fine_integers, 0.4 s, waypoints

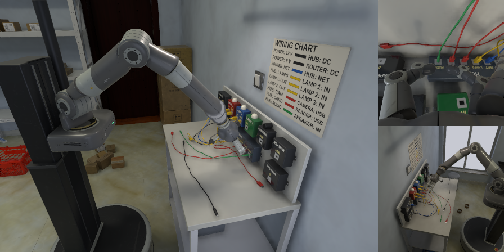R 792 17 98, 51 18 -84, -22 97 7, 22, tips 0 -24 158, 30 125 157, 0 22 160, -30 124 158. Camera 507 -860 671, 4 89 -45, 100 -4 -1
79206,1672,9830,-2613,25729,1756,2215,0,-2378,15782,3034,12464,15671,0,2167,16027,-3034,12378,15789

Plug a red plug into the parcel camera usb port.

74874,-2581,9672,3435,27638,1106,2248,0,-2366,15793,3034,12464,15672,0,2155,16035,-3034,12515,15730
